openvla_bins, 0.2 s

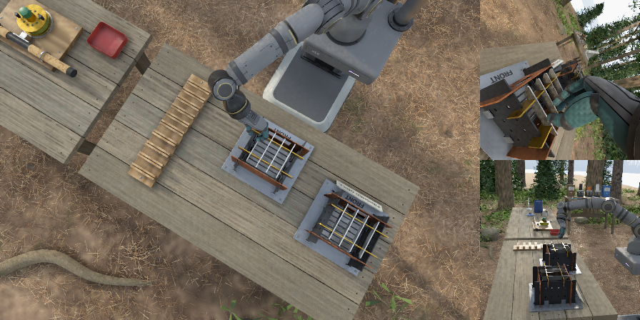R 46 -78 960, -5 44 90, 91 39 -14, 15, tips 13 26 105, 17 54 105, 5 53 105. Base. Camera 1919, 0 -14 -99

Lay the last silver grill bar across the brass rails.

115 94 125 128 128 128 53 128 128 128 128 128 128 128 128 128 128 128 128
